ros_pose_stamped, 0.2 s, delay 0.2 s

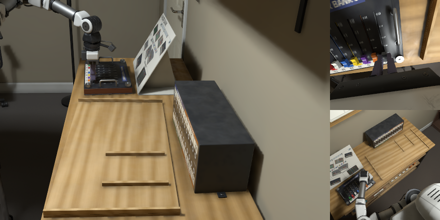R 596 206 865, -1 0 -100, 18 -98 0, 12. Base. Camera 874 -1287 1462, 2 89 -45, 100 0 5
pose: {position: {x: 0.5960, y: 0.2058, z: 0.8655}, orientation: {x: -0.996, y: -0.090, z: 0.004, w: 0.001}}
gripper: {position: 0.0121}
base: {forward: 0.0000, left: 0.0000, turn_left: 0.000}

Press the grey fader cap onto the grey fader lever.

pose: {position: {x: 0.5960, y: 0.2058, z: 0.8568}, orientation: {x: -0.996, y: -0.090, z: 0.003, w: 0.001}}
gripper: {position: 0.0001}
